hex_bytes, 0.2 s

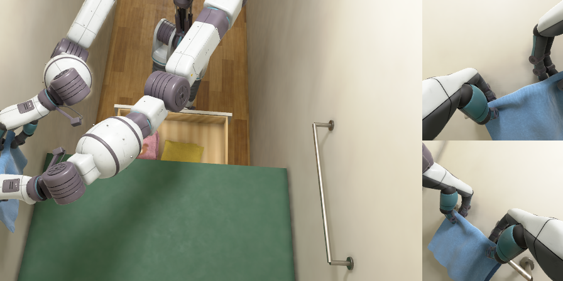R -468 1077 514, -45 84 -30, -77 -53 -34, 13, tips 23 41 154, 29 79 155, 6 70 156. L -477 1082 352, -53 85 -3, 83 53 16, 11, tips 20 -39 154, 30 -68 156, 6 -74 155. Base. Camera 2385, 10 88 46, 99 -11 0

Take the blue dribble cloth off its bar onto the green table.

7FD8057D3800800800FFF8008008008008008008008008007FF7FE7E2800800800FF5800800800800800800800800800800800800
